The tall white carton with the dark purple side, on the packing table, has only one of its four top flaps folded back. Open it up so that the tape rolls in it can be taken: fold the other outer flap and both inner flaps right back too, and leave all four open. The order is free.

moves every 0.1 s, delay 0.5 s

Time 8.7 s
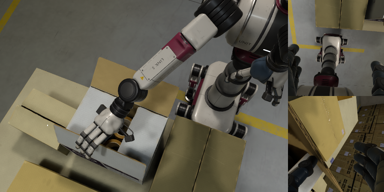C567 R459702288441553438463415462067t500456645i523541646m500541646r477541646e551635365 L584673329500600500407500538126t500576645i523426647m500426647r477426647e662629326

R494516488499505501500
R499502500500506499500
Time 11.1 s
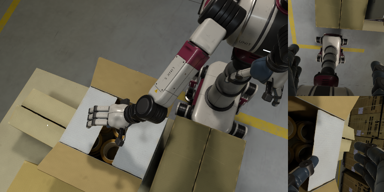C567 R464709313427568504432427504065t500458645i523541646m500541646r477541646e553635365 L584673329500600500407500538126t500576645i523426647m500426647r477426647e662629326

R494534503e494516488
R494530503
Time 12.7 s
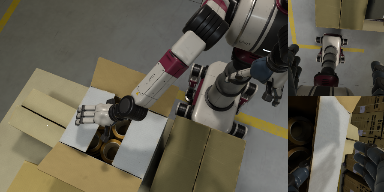C567 R450722319427568504432427504066t500457645i523541646m500541646r477541646e543642362 L584673329500600500407500538126t500576645i523426647m500426647r477426647e662629326

R455495518500490499500
R457505517500485499500
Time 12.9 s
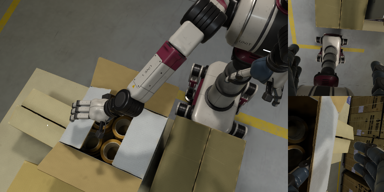C567 R446714320427568504432427504066t500457645i523541646m500541646r477541646e541638366 L584673329500600500407500538126t500576645i523426647m500426647r477426647e662629326

R461512514500482500500
R466520512500482500500
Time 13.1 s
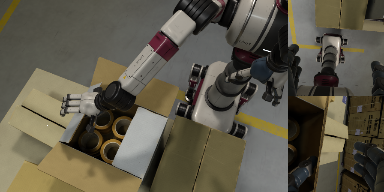C567 R439707323427568504432427504066t500457645i523541646m500541646r477541646e535636371 L584673329500600500407500538126t500576645i523426647m500426647r477426647e662629326

R473523509500484500500
R481521505499487500500
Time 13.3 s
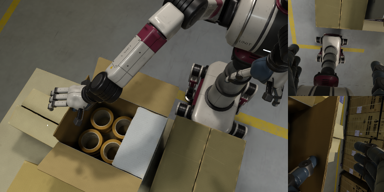C567 R430703327428569502431428502066t500457645i523541646m500541646r477541646e527637376 L584673329500600500407500538126t500576645i523426647m500426647r477426647e662629326

R492512501499489500500t500501500
R503499497500489500500
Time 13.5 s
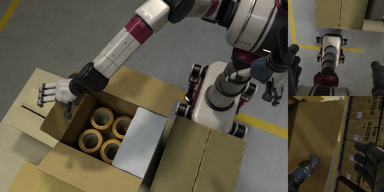C567 R421704331429570495430429494066t500457645i523541646m500541646r477541646e519638383 L584673329500600500407500538126t500576645i523426647m500426647r477426647e662629326

R513490492500487500500
R519488489499484501500
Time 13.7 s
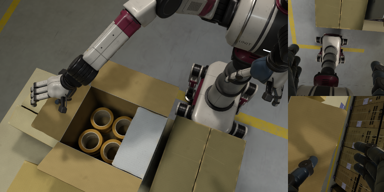C567 R413708333431571486431429485066t500457645i523541646m500541646r477541646e512641389 L584673329500600500407500538126t500576645i523426647m500426647r477426647e662629326

R522488488499482500500
R524490488500481500500
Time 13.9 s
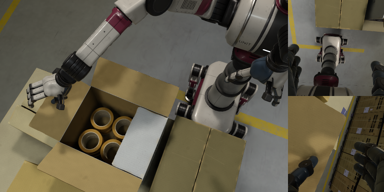C567 R409712334433571479432429479066t500457645i523541646m500541646r477541646e507644393 L584673329500600500407500538126t500576645i523426647m500426647r477426647e662629326

R524492487500481500500
R525493487499481500500
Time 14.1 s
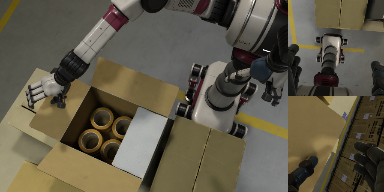C567 R409713334434571474434429473066t500457645i523541646m500541646r477541646e505644397 L584673329500600500407500538126t500576645i523426647m500426647r477426647e662629326

R526494487499481500500
R526496487499481500500
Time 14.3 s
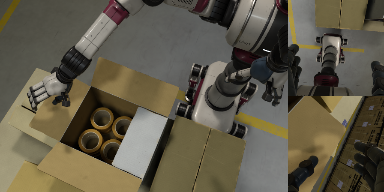C567 R413710331437570466438429466066t500457645i523541646m500541646r477541646e505642402 L584673329500600500407500538126t500576645i523426647m500426647r477426647e662629326

R526497487500481499500e485518524
R526498488500481499500e485521521
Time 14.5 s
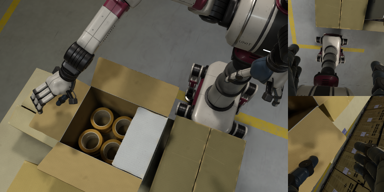C567 R418708329442570458444429458066t500457645i523541646m500541646r477541646e504641408 L584673329500600500407500538126t500576645i523426647m500426647r477426647e662629326

R527498488499481500500e487520517
R527499488499481500500
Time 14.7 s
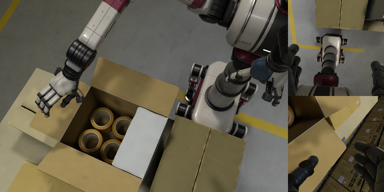C567 R424706326449570450450428451066t500457645i523541646m500541646r477541646e502642413 L584673329500600500407500538126t500576645i523426647m500426647r477426647e662629326

R527499488500481499500
R527501488500481499500
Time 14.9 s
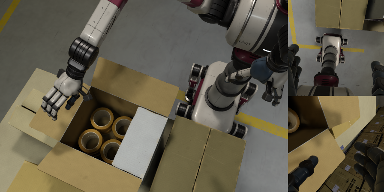C567 R430705323456569443458428445066t500457645i523541646m500541646r477541646e500644418 L584673329500600500407500538126t500576645i523426647m500426647r477426647e662629326

R527502489499481499500
R526502489499481499500
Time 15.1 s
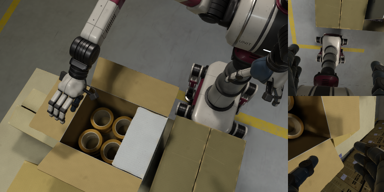C567 R435705320464570438466428439066t500457645i523541646m500541646r477541646e497648423 L584673329500600500407500538126t500576645i523426647m500426647r477426647e662629326

R526502489499481500500
R527503489499481500500
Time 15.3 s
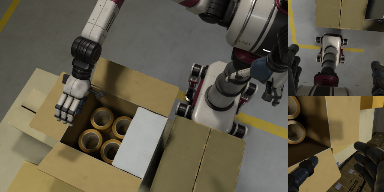C567 R441704317473569433475428436066t500457645i523541646m500541646r477541646e494652425 L584673329500600500407500538126t500576645i523426647m500426647r477426647e662629326

R527504489500481499500
R526505490500481499500
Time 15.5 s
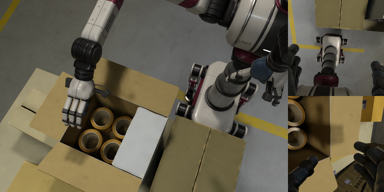C567 R447704314482570430484428432066t500457645i523541646m500541646r477541646e493655426 L584673329500600500407500538126t500576645i523426647m500426647r477426647e662629326

R526505490499481500500
R526506490499481500500
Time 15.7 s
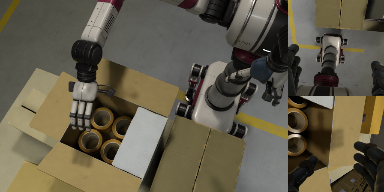C567 R453705312492569428493428431066t500457645i523541646m500541646r477541646e491659426 L584673329500600500407500538126t500576645i523426647m500426647r477426647e662629326

R524506491500483499500
R520506493500486499500
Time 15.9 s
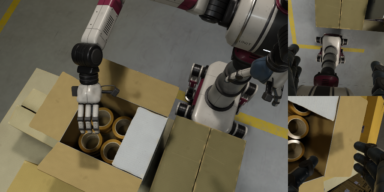C567 R459705310502569427503427431066t500457645i523541646m500541646r477541646e490661425 L584673329500600500407500538126t500576645i523426647m500426647r477426647e662629326

R513504496499490499500
hold
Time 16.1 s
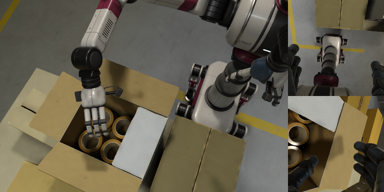C567 R465706307512569429512428432066t500457645i523541646m500541646r477541646e489663422 L584673329500600500407500538126t500576645i523426647m500426647r477426647e662629326

R501500500500499500500
hold
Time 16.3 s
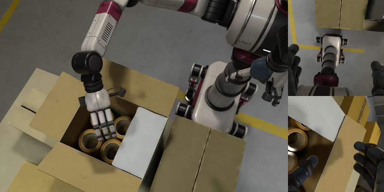C567 R471707305522569431522427435066t500457645i523541646m500541646r477541646e489665419 L584673329500600500407500538126t500576645i523426647m500426647r477426647e662629326

hold
R503512499
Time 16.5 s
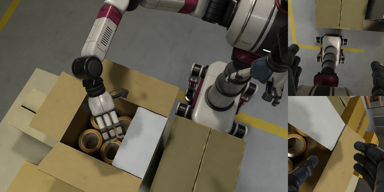C567 R475709304530569434528427437066t500457645i523541646m500541646r477541646e489666416 L584673329500600500407500538126t500576645i523426647m500426647r477426647e662629326

R505525498
R505533498
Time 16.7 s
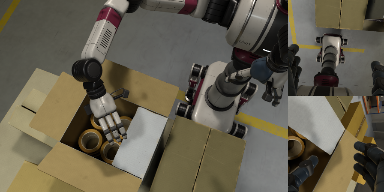C567 R477709303533568434530427439066t500457645i523541646m500541646r477541646e489666415 L584673329500600500407500538126t500576645i523426647m500426647r477426647e662629326

R505535498
R505533498
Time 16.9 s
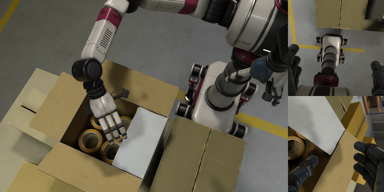C567 R477709303533568434530427439066t500457645i523541646m500541646r477541646e489666415 L584673329500600500407500538126t500576645i523426647m500426647r477426647e662629326

R506528498
R509522496
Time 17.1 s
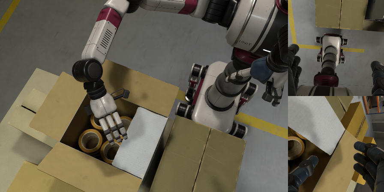C567 R477711303533568435530427439066t500457645i523541646m500541646r477541646e489667415 L584673329500600500407500538126t500576645i523426647m500426647r477426647e662629326

R513516495
R516508493
